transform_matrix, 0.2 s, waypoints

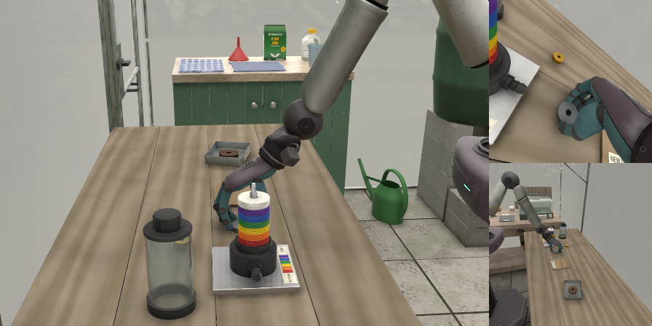R 558 50 15, 0 0 -100, 100 9 0, 38, tips 16 20 124, 22 72 125, 4 74 125, -12 67 122, -28 90 109. Base. Camera 424 1017 499, 13 -93 -35, -99 -13 0
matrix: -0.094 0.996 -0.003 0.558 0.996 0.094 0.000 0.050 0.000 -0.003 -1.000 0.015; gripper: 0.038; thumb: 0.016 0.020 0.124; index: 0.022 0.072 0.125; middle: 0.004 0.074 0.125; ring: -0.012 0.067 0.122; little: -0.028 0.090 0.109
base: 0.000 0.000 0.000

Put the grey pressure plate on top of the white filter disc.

matrix: -0.120 0.993 -0.005 0.558 0.993 0.120 -0.001 0.051 0.000 -0.005 -1.000 0.030; gripper: 0.023; thumb: 0.016 0.034 0.122; index: 0.021 0.063 0.124; middle: 0.004 0.068 0.124; ring: -0.012 0.066 0.122; little: -0.028 0.091 0.109
